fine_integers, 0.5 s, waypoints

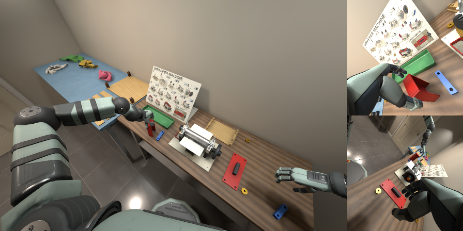R 297 -389 189, 0 0 -100, 43 90 0, 41, tips 13 12 104, 18 66 105, 3 66 105, -11 67 102. L 533 237 129, 0 0 -100, -100 6 0, 70, tips 13 2 104, 20 -81 105, 5 -81 105, -8 -34 55. Base. Camera 130 13 687, 65 12 -75, 18 -98 0
29677,-38883,18884,6882,30645,67,4119,1296,1242,10406,1800,6613,10533,329,6629,10502,-1058,6650,10242,53286,23696,12887,21489,-22878,-48,6991,1294,178,10424,1989,-8086,10534,525,-8060,10504,-830,-3379,5530,0,0,0

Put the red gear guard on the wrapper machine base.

29666,-38878,18886,6670,30710,-42,4078,1329,1279,10391,1802,6645,10536,328,6612,10500,-1060,6671,10239,53297,23712,11855,21493,-22882,-22,6430,1294,-322,10424,1989,-7786,10534,525,-7660,10504,-831,-3384,5608,7,2,1
